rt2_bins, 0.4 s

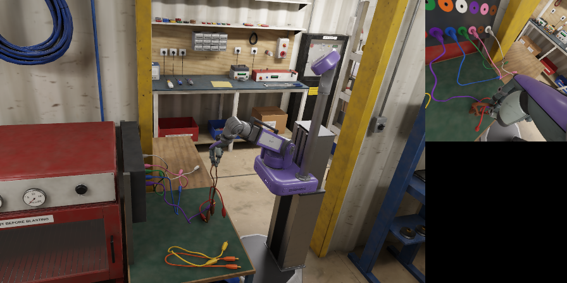R 510 212 356, 3 31 -95, 40 -87 -28, 0, tips 16 40 122, 25 53 121, 7 52 124, -8 29 64, -17 31 57. Base. Camera 954 1485 1157, -28 -85 -45, -96 28 8

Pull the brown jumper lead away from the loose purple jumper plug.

0 138 148 202 144 107 137 255 128 128 128 128 128 128 128 128 128 128 128 128 128 128 128 128 128 128
